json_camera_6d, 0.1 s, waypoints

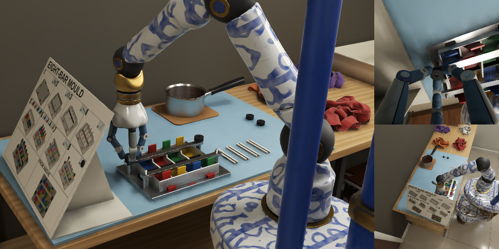R -146 78 1332, -4 91 42, 97 14 -21, 21, tips 0 -18 147, 17 9 147, -15 10 146. Base. Camera 701, 4 -91 -41
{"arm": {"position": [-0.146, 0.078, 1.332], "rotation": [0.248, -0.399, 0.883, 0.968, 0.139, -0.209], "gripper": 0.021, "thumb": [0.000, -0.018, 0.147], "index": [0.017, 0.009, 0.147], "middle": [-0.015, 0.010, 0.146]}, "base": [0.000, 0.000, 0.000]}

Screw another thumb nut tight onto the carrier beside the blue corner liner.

{"arm": {"position": [-0.146, 0.077, 1.330], "rotation": [0.199, -0.404, 0.893, 0.980, 0.112, -0.168], "gripper": 0.024, "thumb": [0.000, -0.019, 0.147], "index": [0.018, 0.011, 0.148], "middle": [-0.018, 0.011, 0.147]}, "base": [0.000, 0.000, 0.000]}
